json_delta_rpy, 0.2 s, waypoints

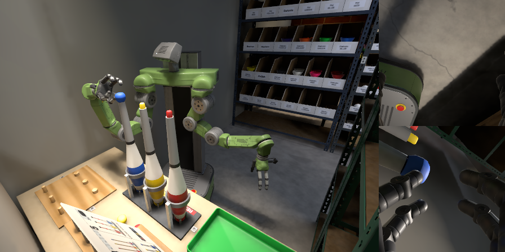R 498 -69 1138, 38 90 22, -59 6 80, 37, tips 18 -27 146, 18 26 146, -18 26 146, -18 -25 146. L 187 561 532, 0 0 -100, 94 33 0, 126, tips 18 74 147, 18 -74 147, -18 -74 147, -18 74 147. Base. Camera 1125 483 1341, -84 -31 -45, -32 95 -5

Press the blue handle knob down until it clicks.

{"right": {"position": {"x": -1.9, "y": 0.0, "z": 5.8}, "rotation": {"roll": 0.6, "pitch": 8.5, "yaw": 1.5}, "grip": 0.30, "thumb": {"thumb_x": 0.0, "thumb_y": 0.1, "thumb_z": 0.6}, "index": {"index_x": 0.0, "index_y": 1.0, "index_z": 0.6}, "middle": {"middle_x": 0.0, "middle_y": 1.1, "middle_z": 0.6}, "ring": {"ring_x": 0.0, "ring_y": 0.0, "ring_z": 1.0}}, "left": {"position": {"x": 0.0, "y": 0.2, "z": -0.2}, "rotation": {"roll": -0.1, "pitch": 0.0, "yaw": 0.0}}, "base": {"forward": 0.0, "left": -0.1, "turn_left": 0.0}}
